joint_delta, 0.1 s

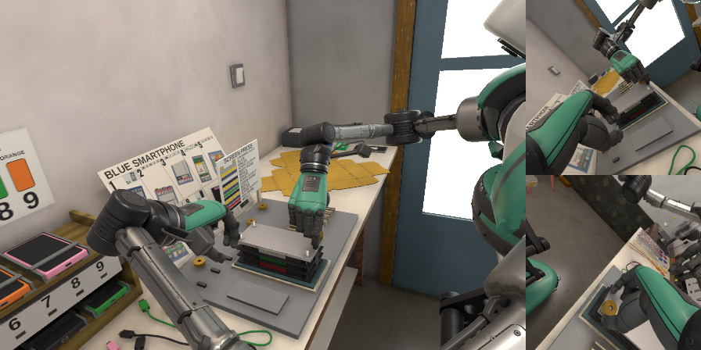R joints 76 35 -72 108 95 -69 -33, 398 24 105, 1 0 -100, -17 98 0, 27, tips 13 15 125, 15 70 125, 7 44 74, -10 40 66, -21 39 60. L joints 54 47 -28 84 111 -90 -64, 506 200 166, 0 -35 -94, 1 94 -35, 17, tips 15 -31 125, 23 -63 125, 6 -63 125, -10 -41 66, -21 -39 59. Torso joints 258. Base. Camera 198 558 494, 47 -79 -38, -87 -48 -9

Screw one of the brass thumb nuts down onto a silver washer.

R500497499503499502506484t508519497i500500500m500500500r500500500l500500500 L498502502501502500499501t500500500i500500500m500501500r500501499l500500500 B500500500
